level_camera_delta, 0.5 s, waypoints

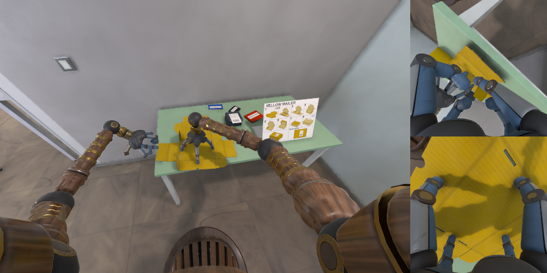R -55 799 584, 0 100 0, -7 0 100, 195, tips 0 -110 179, 110 0 179, 0 110 179, -110 0 179. L -334 754 562, 68 74 5, -73 68 -5, 10, tips 0 -5 176, 34 0 132, 0 -34 132, -34 0 132. Base. Camera 817, 0 75 66, 100 0 0

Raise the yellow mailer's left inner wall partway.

R500519497500500500490t500503501i497501502m502496501r503500502 L474544500500500500505t500505503i500500500m500500500r500500500 B500500500
